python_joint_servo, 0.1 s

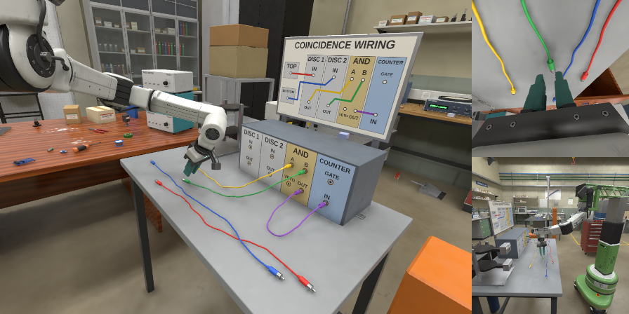R joints -39 76 104 94 -57 -103 -145, 781 31 55, 3 52 -86, -100 5 0, 20. Torso joints 505. Base. Camera 187 -531 457, 79 48 -39, 54 -84 5
arm.servo_j([-0.680, 1.324, 1.811, 1.636, -0.995, -1.806, -2.534])
arm.gripper.move(0.020)
torso.move(0.505)
base.move(0.000, 0.000, 0.000)

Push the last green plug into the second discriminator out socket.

arm.servo_j([-0.690, 1.323, 1.814, 1.637, -0.995, -1.804, -2.538])
